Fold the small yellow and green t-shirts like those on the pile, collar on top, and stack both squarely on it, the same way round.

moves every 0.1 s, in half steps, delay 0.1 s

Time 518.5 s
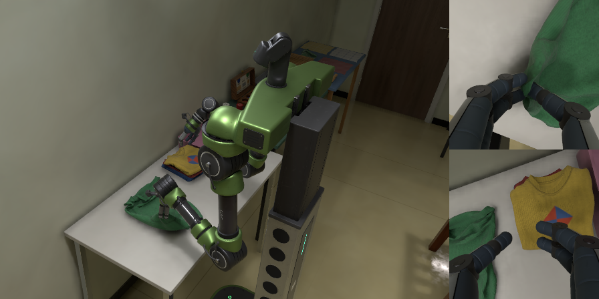C533 R472777684470594517566507575030t500476645i512523646m488523646e549767629 L458801580490599506505494600000t500510645i512495647m488496646e522770502

L493434548505500509500
L493434548507500510500
L494434546507498510500
L495434544507498510500
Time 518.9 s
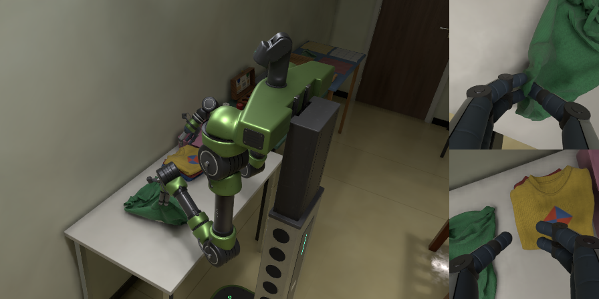C533 R472777684470594517566507575030t500476645i512523646m488523646e549767629 L457790589485598509505492600000t500510645i512495647m488496646e516771507

L495434544507498510500
L492434545507498510500
L490434544506498511500
L490434544506498511500
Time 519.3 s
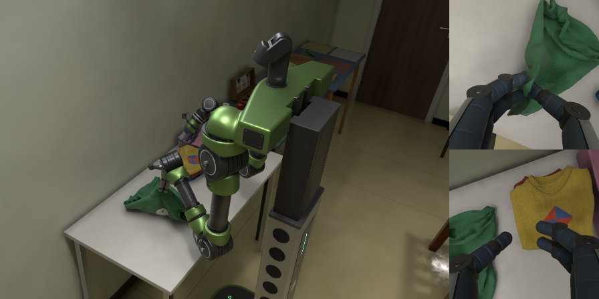C533 R472777684470594517566507575030t500476645i512523646m488523646e549767629 L455779596479597512504489599000t500510645i512495647m488496646e510771513

L492434545508498511500
L492434545508498511500
L492434545508498511500
L490434544508498511500
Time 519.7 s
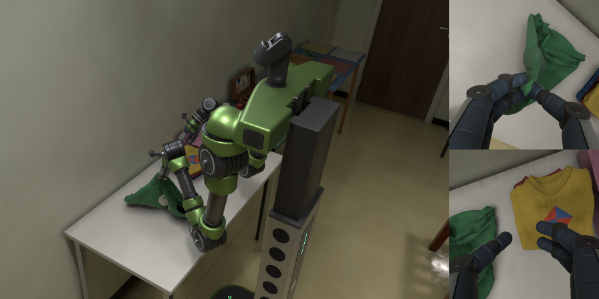C533 R472777684470594517566507575030t500476645i512523646m488523646e549767629 L453768604473595515504485599000t500510645i512495647m488496646e505771522

L490436546508498511500
L490436546508498511500
L490436546507498512500
L490436546507498512500
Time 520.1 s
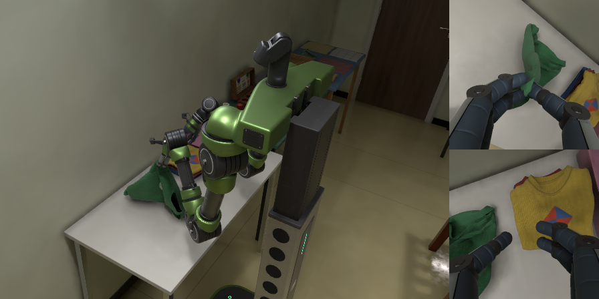C533 R472777684470594517566507575030t500476645i512523646m488523646e549767629 L451757613467592519504481598000t500510645i512496647m488496646e500769531

L490436546508498511500
L490436546508498511500
L488438545508496511500
L489442543508498511500
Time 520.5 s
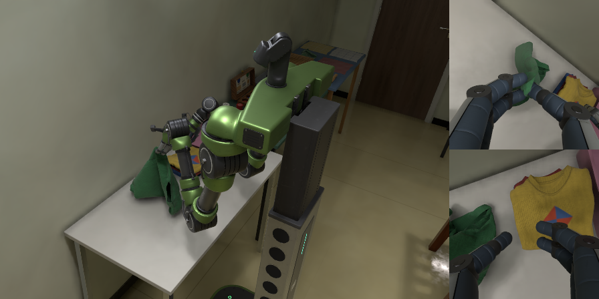C533 R472777684470594517566507575030t500476645i512523646m488523646e549767629 L449746621461589522504477597000t500510645i512496647m488496646e496766541

L489448537508498511500
L491458529507498508500
L495470520506498507500
L497482512
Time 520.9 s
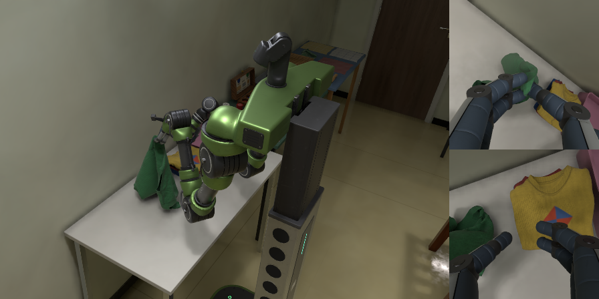C533 R472777684470594517566507575030t500476645i512523646m488523646e549767629 L447738628456586525504473596000t500510645i512496647m488496646e494762549

hold
hold
hold
hold
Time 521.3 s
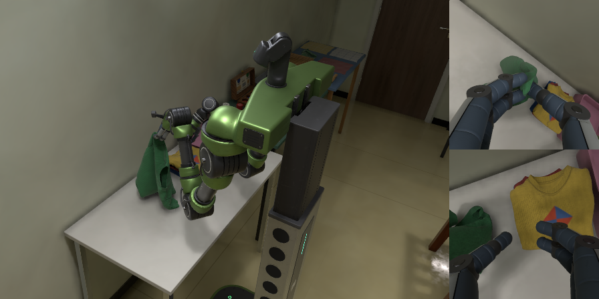C533 R472777684470594517566507575030t500476645i512523646m488523646e549767629 L446736630454585526504472596000t500510645i512496647m488496646e494761550

L502498496
hold
L501498494
hold
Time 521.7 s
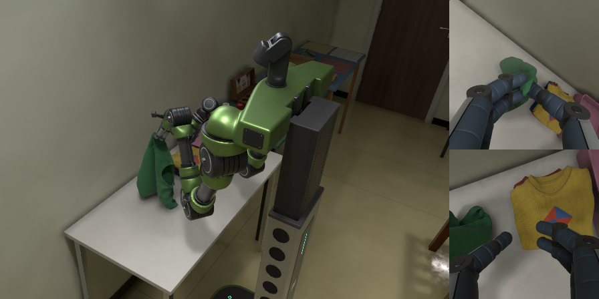C533 R472777684470594517566507575030t500476645i512523646m488523646e549767629 L446736630454585526504472596000t500510645i512496647m488496646e494761550

hold
hold
hold
hold
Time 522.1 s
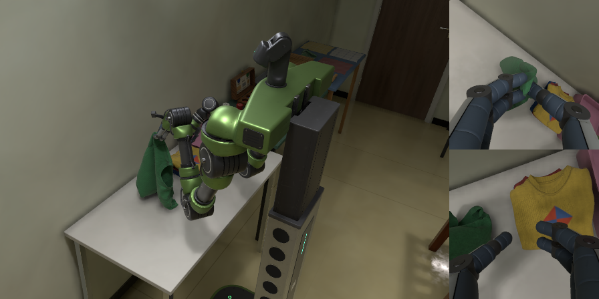C533 R472777684470594517566507575030t500476645i512523646m488523646e549767629 L446736630454585526504472596000t500510645i512496647m488496646e494761550

hold
hold
hold
hold
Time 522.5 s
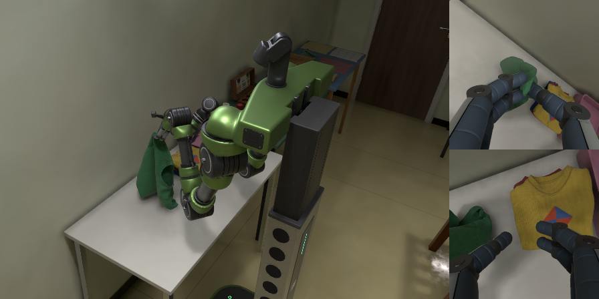C533 R472777684470594517566507575030t500476645i512523646m488523646e549767629 L446736629454585526504472596000t500510645i512496646m488496646e494761550

hold
hold
hold
hold
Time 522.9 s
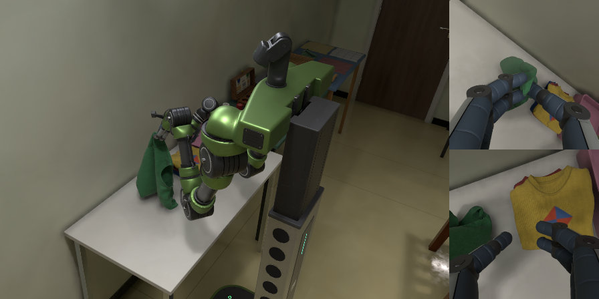C533 R472777684470594517566507575030t500476645i512523646m488523646e549767629 L446736629454585526504472596000t500510645i512496647m488496646e494761550

hold
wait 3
L502496496
R501492498e497492501 L502492496e498492504
R501480498e497482501 L502480496e498482504
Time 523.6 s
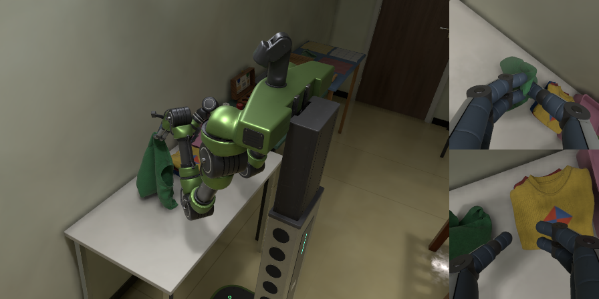C533 R472777684470594517566507575030t500476645i512523646m488523646e549767629 L446735629454585526504472596000t500510645i512496647m488496646e494761550

R501466498e497466501 L501466498e499466502
R502452496e497454501 L501452498e496454503
R502440496e496446505 L502440496e495444506
R502434496e495444506 L502436496e494442508
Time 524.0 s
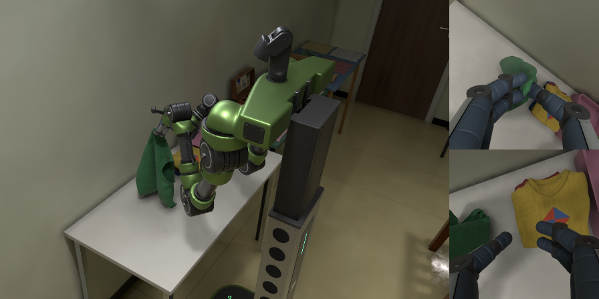C533 R472771684470594517566507575030t500476645i512523646m488523646e549763629 L446729630454585526504472596000t500510645i512496647m488496646e494757551

R500438496e496444505 L502438496e495442506
R499442497e496446503 L502442496e496444503
R499446497e497446501 L502444496e497446501
R501444498e496446503 L502444496500500500500e497446501
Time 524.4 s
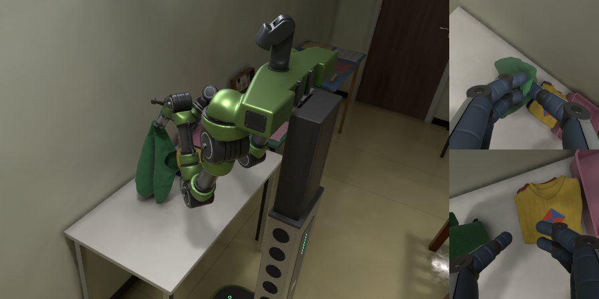C533 R472761684470594517566507575030t500476645i512523646m488523646e548753630 L446719630454585526504472596000t500510645i512496647m488496646e493747551

R502448496e499446502 L502448496e498446499
R502446496e499446502 L502448496e498446499
R502448496e499446502 L500448496e498446499
R502446496e499446502 L499448497e498446499
